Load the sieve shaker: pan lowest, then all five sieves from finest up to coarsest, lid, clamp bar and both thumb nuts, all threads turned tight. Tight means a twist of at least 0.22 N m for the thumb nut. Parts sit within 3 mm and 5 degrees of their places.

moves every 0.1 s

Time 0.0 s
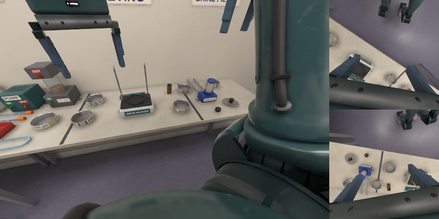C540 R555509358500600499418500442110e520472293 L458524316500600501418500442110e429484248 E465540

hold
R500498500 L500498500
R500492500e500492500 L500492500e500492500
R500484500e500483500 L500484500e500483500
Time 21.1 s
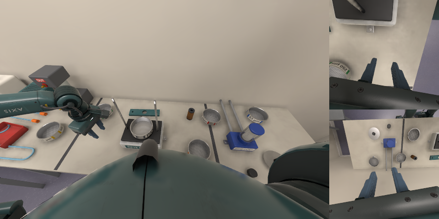C550 R610506318500600499401500488036e548468278 L422614313500600500474500403036e373533263 E493550

L466511539e505501509
L469511542501498500500
L472510545
L474510545500498501500
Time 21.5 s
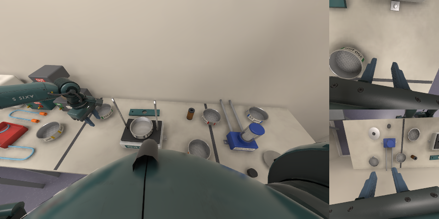C550 R610505318500600499401500488036e548468278 L409618332500600500477500403036e376535269 E493550

L477510544500497501500
L483508536
L488505525501499500500
L494502513
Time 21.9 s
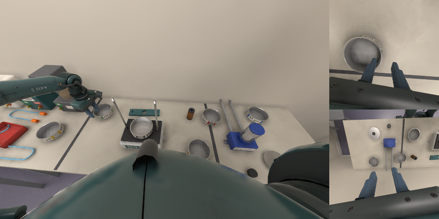C550 R610505318500600499401500488036e548468278 L401621345500600500480500402036e382539278 E493550

hold
hold
hold
hold
R501501500
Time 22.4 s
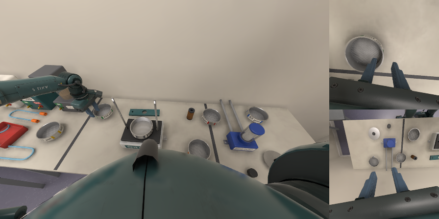C550 R610505318500600499401500488036e548468278 L401621346500600500480500402036e383539278 E493550

R506503501499500499500
R512506501498501497500
R518509501498502495500
R525511501497502494500
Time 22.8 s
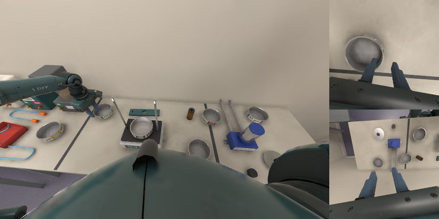C550 R616508318505600496401505490036e550469280 L401621346500600500480500402036e383539278 E493550

R531514500496502493500
R537516499495501491500
R542517496493501489500e512515523
R547518493491502487500
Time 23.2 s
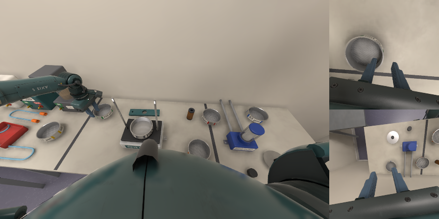C550 R633516317519597487402518491036e556474288 L401621346500600500480500402036e383539278 E493550

R553518490489502485500
R557516486487500484500
R560513481485499483500e520528526
R562508476482499481500e522533527
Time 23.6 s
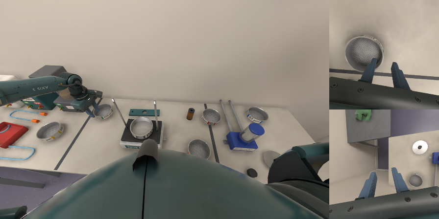C550 R659522310542585467409539485036e565485300 L401621346500600500480500402036e383539278 E493550

R563503473479498480500e524536524
R563496471476496480500e526540521
R561488470472494480500e527543518
R558479472469493480500e528545514
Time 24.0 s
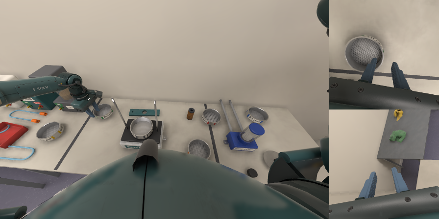C550 R686519297566550444425553460036e576502309 L401621345500600500480500402036e383539278 E493550

R555470476465492481500e529546509
R550464482462491482500e530548505
R544459491458491483500e531549500
R537456502455490485500e530547495
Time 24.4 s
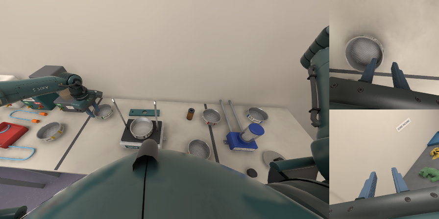C550 R707503291580495440445534424036e590523311 L401622345500600500480500402036e383539278 E493550

R532458514453490488500e531547488
R527462525450492490500 Le501499502
R522470536447493492500
R519481543446494495500e529537474
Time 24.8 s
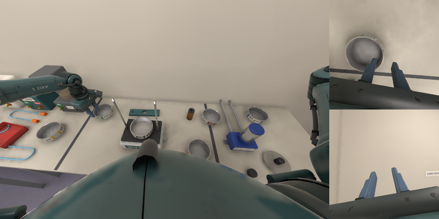C550 R718488303582449474457474414036e603540304 L401621346500600500480500402036e383538279 E493550

R517494548445496497500
R516506549445498498500
R516520545445500499500
R517532538445502501500
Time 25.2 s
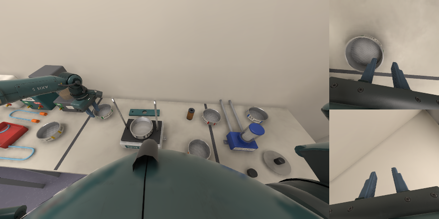C550 R726492323581446522456419461036e615552290 L401621345500600500480500402036e383538279 E493550

R519540530446505502500
R519545520448507501500
R517551513450508501500
R516554507452508500500
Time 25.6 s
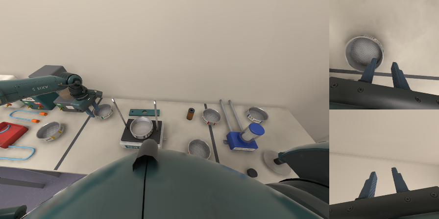C550 R734513332586475544458417535036e624554276 L401621346500600500480500402036e383538279 E493550

R516553499454509499500
R516549489456510499500
R516543481459510499500
R515536475462510498500
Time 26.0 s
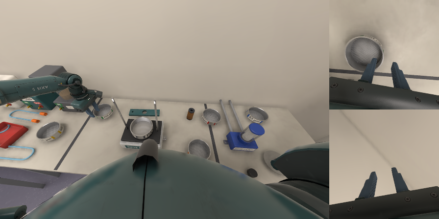C550 R741534325592501538466459584036e628552267 L401621345500600500480500402036e383538279 E493550

R514529471465510498500e506491486
R513522469469510498500e506489486
R512514468472510498500e504489490
R510509470475510498500e502491494
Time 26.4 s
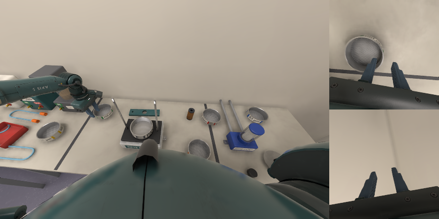C550 R747542312597511520480504598036e630548261 L401621346500600500480500402036e383538279 E493550

R508505473479509497500e502492494
R506503476482507498500
R505500480485506498500
R504498485489505498500
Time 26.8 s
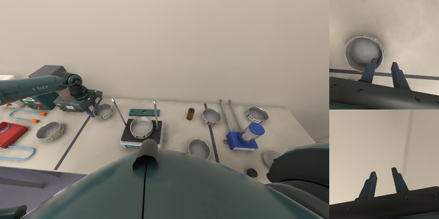C550 R749543302599511506491530595036e631545259 L401621346500600500480500402036e383538279 E493550

R502499490493503499500
R501499494496502500500
R500500498498501500500
hold
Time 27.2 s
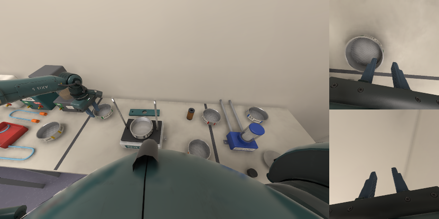C550 R750542300599510503493536593036e631544259 L401621346500600500480500402036e383538279 E493550

hold
R500500500
hold
R500500501
R498501504499499501500
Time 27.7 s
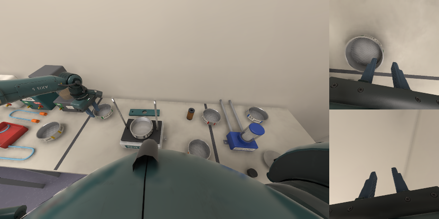C550 R749542300599511503493536593036e631544259 L401621346500600500480500402036e383538279 E493550

R496503508498498501500
R494504512496498502500
R492506516495497503500e501498502
R490507520494496504500e499497501
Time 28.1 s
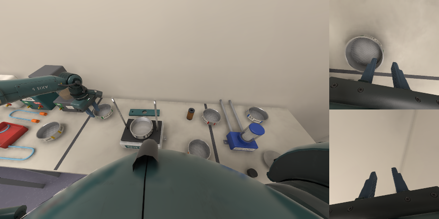C550 R746545306599515507488541590036e631544259 L401621345500600500480500402036e383538279 E493550

R487510524492495505500e499498503
R483512529490493506500e500500504
R480515531489491507500e500500502
R477517533487490508500e500499504
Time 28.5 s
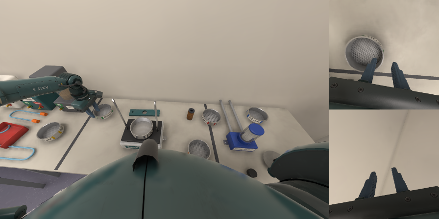C550 R739551319596526514474553581036e631544260 L401622346500600500480500402036e383539279 E493550

R473520536486489509500e499499506
R468523538485487510500e499500505
R463526538483485510500e499500504
R459529536481483510500e499499503
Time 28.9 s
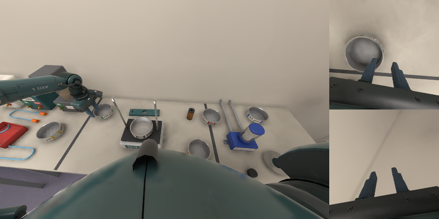C550 R723562335586544524450565557036e630543263 L401621345500600500480500402036e383538279 E493550

R455531535480482511500e498497504
R451532532480480511500e499497504
R446534528479478511500e500498503
R444536523478477511500e499498503
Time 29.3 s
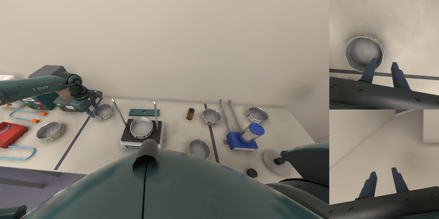C550 R701577348568566531428567516036e630542264 L401621346500600500480500402036e383538279 E493550

R442535518479476511500e500497504
R441534512479475512500e499498502
R441533506479475512500e500496503
R442531501481475511500e500497504
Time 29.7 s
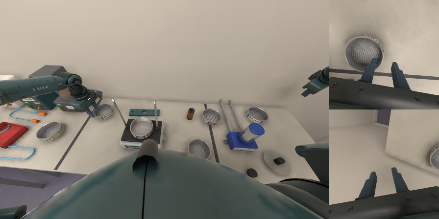C550 R675592353544586528420551467036e629541266 L401621346500600500480500402036e383538279 E493550

R444528496482475511500e500499502
R447525491483476511500e500498502
R451521489485478511500e500497502
R456519487486480511500e500497502
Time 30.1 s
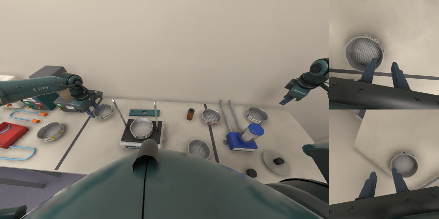C550 R652603349520597516432526431036e629541266 L401622346500600500480500402036e383539279 E493550

R461516486488481510500e500498501
R466512486490483509500e500498501 Le499500500
R471509486491486508500e500498501
R477507488493489507500e500498501 Le499500500
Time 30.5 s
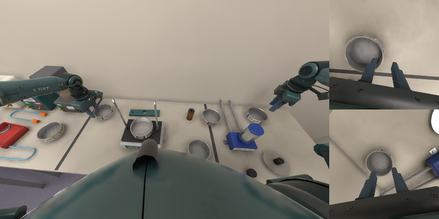C550 R637608343505600504449506414036e629540267 L401622345500600500480500402036e383539279 E493550

R483506491495492505500e501499501
R489503493496495503500e501499500
R494501496498497502500
hold
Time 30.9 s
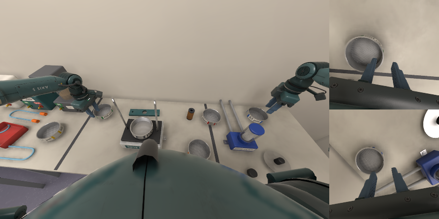C550 R633609340500600500456500410036e629539267 L401621345500600500480500402036e383538279 E493550

hold
R501506500
R500513500
R500521501
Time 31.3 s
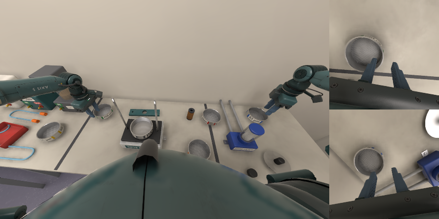C550 R633613340500600500455500410036e629539267 L401621346500600500480500402036e383538279 E493550

R500525501
R500522500
R500515500
R500508500
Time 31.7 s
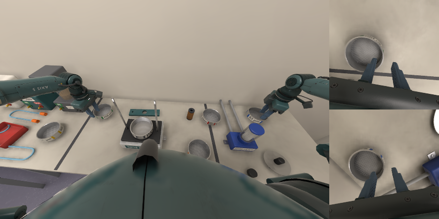C550 R633621340500600500455500410036e628541270 L401621345500600500480500402036e383538279 E493550

hold
hold
hold
R502507499
R503515499
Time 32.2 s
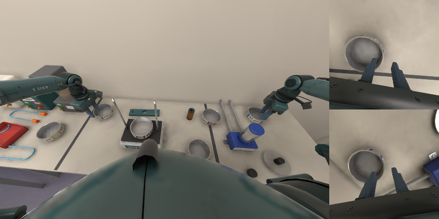C550 R633623340500600500455500410036e628542270 L401621346500600500480500402036e383538279 E493550

R503523499
R503527499
R502524499
R501518499
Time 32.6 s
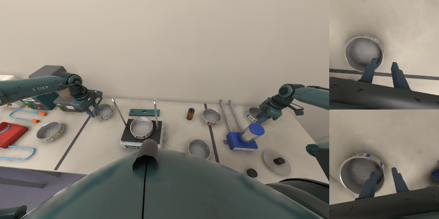C550 R635633339500600500455500411036e626545273 L401621345500600500480500402036e383538279 E493550

R500510500
hold
hold
R500499500500500500464
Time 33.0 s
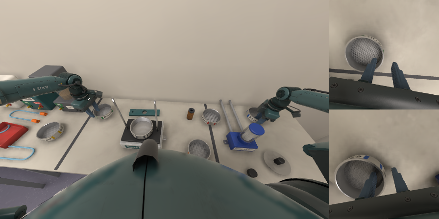C550 R635636339500600500455500410036e626546274 L401621346500600500480500402036e383538279 E493550

hold
hold
hold
hold
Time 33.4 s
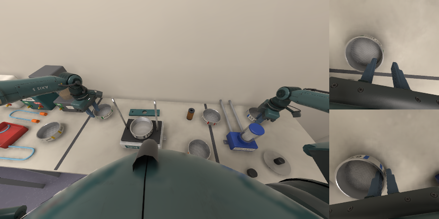C550 R635636339500600500455500410012e626545274 L401621346500600500480500402036e383538279 E493550

hold
hold
hold
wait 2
R497491500
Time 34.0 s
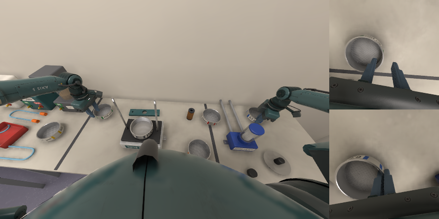C550 R635636339500600500455500410004e626546274 L401621345500600500480500402036e383538279 E493550

R491480499
R478472495
R465470492
R457472490
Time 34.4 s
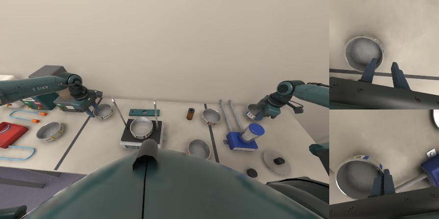C550 R625625338500600500455500411004e629542268 L401621346500600500480500402036e383538279 E493550

R454475489
R452479487
R451482486
R451485485
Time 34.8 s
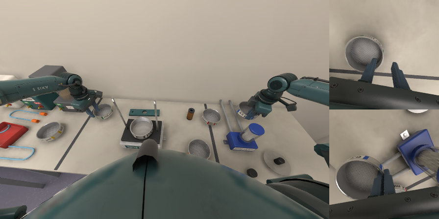C550 R604615332500600500455500411004e630540265 L401621346500600500480500402036e383538279 E493550

R450488484
R450489483e498497509
R451491482e497498512
R450492482e495500516
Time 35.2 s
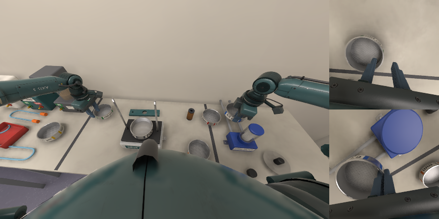C550 R582611325500600500455500411004e629540268 L401622346500600500480500402036e383539279 E493550

R450493481e492501521
R451493480e490500524
R451494480e487500528
R451494479
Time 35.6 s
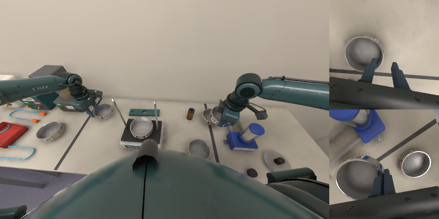C550 R560607316500600500455500410004e624539279 L401621346500600500480500402036e383538279 E493550

R451495478
R451495478
R452494478
R452495477
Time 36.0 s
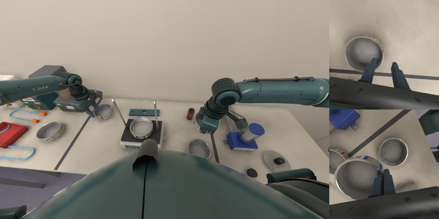C550 R538605306500600500455500410004e612541296 L401621345500600500480500402036e383538279 E493550

R452495477e456501539
R452495477
R452494477
R452494477
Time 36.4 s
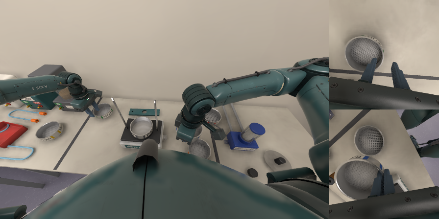C550 R517602296500600500455500410004e589542312 L401620345500600500480500402036e383538278 E493550

R451495479
R450494482
R449494485
R448493490
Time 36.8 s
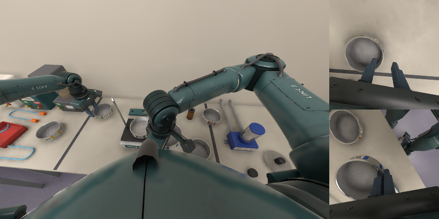C550 R495600287500600500455500411004e562543320 L401620345500600500480500402036e383538278 E493550

R448493497
R450492509
R454492521
R464492533
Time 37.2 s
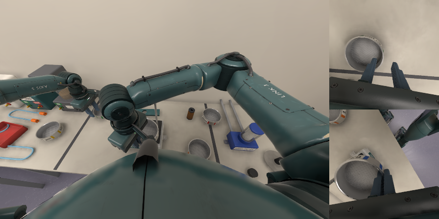C550 R472596291500600500455500411004e542542319 L401620346500600500480500402036e383538278 E493550

R476492541e492491499
R489493537
R498495527
R501497516
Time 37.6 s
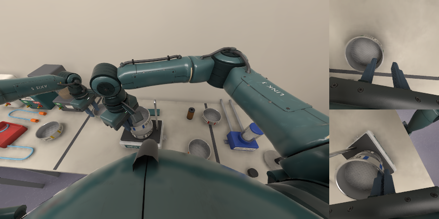C550 R466593305500600499455499410004e539539318 L402620345500600500480500402036e383538278 E493550

R501499509 L500500500
R501500504501501500500
hold
hold
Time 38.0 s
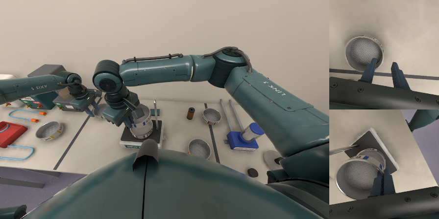C550 R466593307500600500455500411004e540539319 L401620346500600500480500402036e383538278 E493550

hold
R501509500 L498506501
R501520499 L497513503
R501528498 L497519503
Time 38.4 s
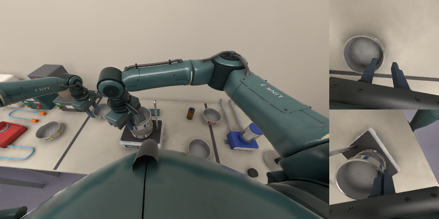C550 R466599307500600500455500411004e540541318 L401624346500600500480500402036e383539279 E493550

R501529499 L498522502
R500522500 L499520501
R500514500 L499515500
R500510499 L500508500
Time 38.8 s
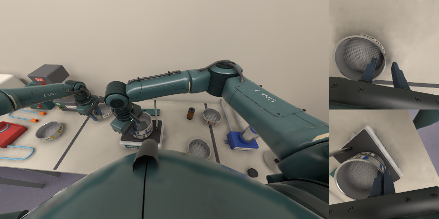C550 R466608307500600500455500411004e540547318 L400632347500600500480500402036e385544281 E493550

R500509500
R500505500 L500500500
hold
L499501500500499500464
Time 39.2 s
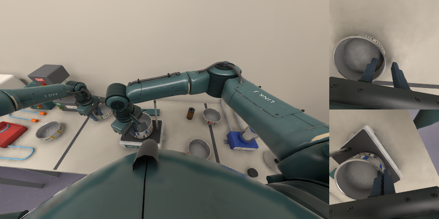C550 R466609307500600500455500411004e540548318 L400632347500600500480500402036e385545281 E493550

hold
hold
hold
hold
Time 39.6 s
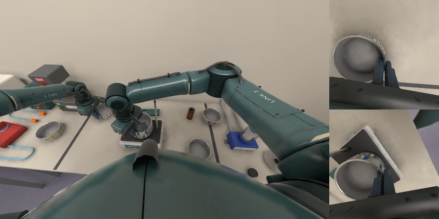C550 R466609307500600500455500411004e540547318 L400632347500600500481500402005e385544281 E493550

hold
hold
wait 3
R500505501500500500520
hold
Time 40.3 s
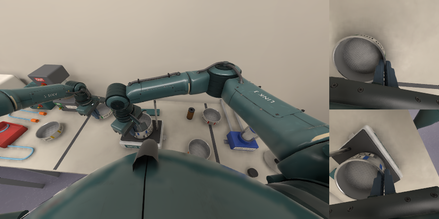C550 R466610307500600500455500411009e540547318 L400632347500600501480501402004e385544281 E493550

hold
R500500500
hold
hold
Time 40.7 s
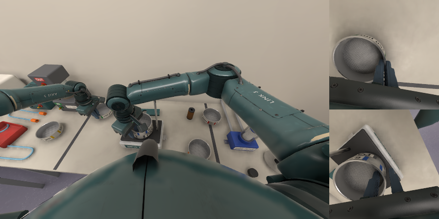C550 R466610307500600500455500411024e540548318 L400632347500600501481500402004e385544281 E493550

R500494500 L501495498
R500485500 L503487496
R504477496 L508479486500502500500
R512474490 L515475471500504500500
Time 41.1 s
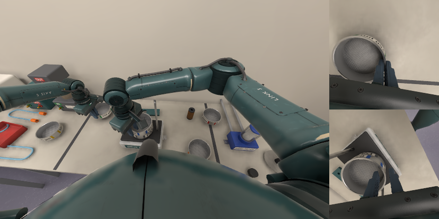C550 R468603306500600500455500411024e541545318 L403626342500600500478500402004e383541278 E493550

R522477482500500500512e518486504 L520475460500505500500
R534485475e526488504 L521476456500505500500
R543495476 L522477455499505500500
R547504484 L523477455499505499500e486489474
